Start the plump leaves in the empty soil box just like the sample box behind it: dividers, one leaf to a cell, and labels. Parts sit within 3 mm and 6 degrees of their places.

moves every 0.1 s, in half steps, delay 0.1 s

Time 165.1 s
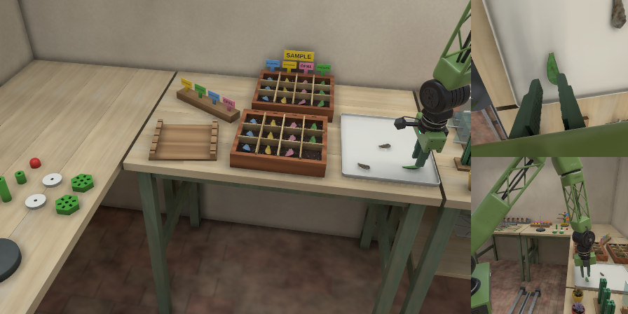C537 R631705508500599512500488599020e641534460

hold
hold
hold
R502506508494508500505
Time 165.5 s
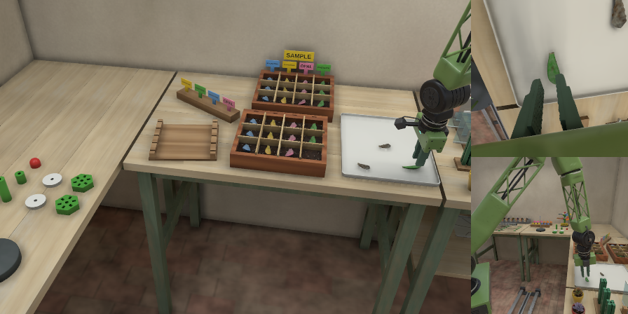C537 R631705508500599512500488599020e641534460

R503510516486518501500
R503512522482522501500
R501510520484520501500
R499512512492512502500
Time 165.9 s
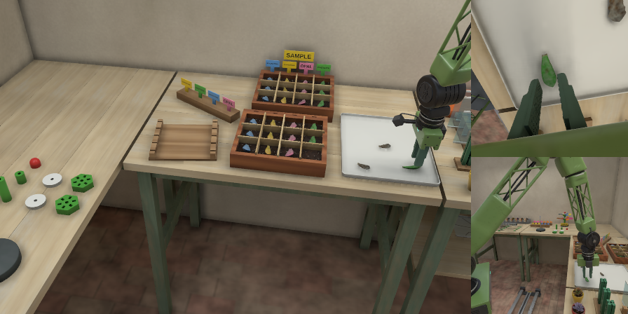C537 R632706510500600504510496599025e642537464

R500516504
R500514498
R500512498
R500508498
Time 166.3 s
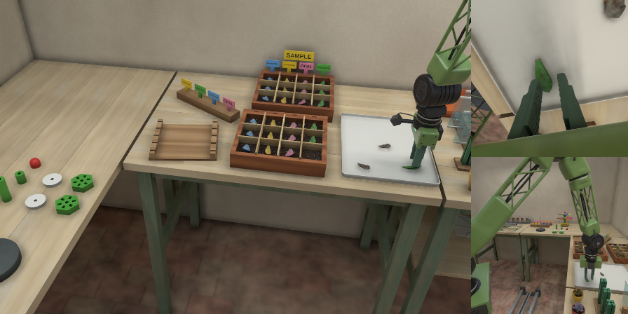C537 R632709512500600500516500599025e642540467

R498506496
R498506494
R498506494
R500506494
